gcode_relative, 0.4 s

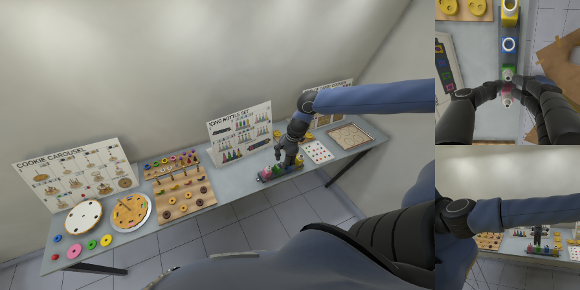R 542 -473 140, 0 1 -100, -100 -7 0, 14, tips 0 -19 177, 15 18 178, -15 17 178. Base. Head -15 50. Camera 138 -21 884, 61 -16 -77, -26 -97 0

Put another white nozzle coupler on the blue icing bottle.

G91 G1 X24.2 Y85.6 Z34.4 A0.3 B-0.2 C-0.1 S13.5
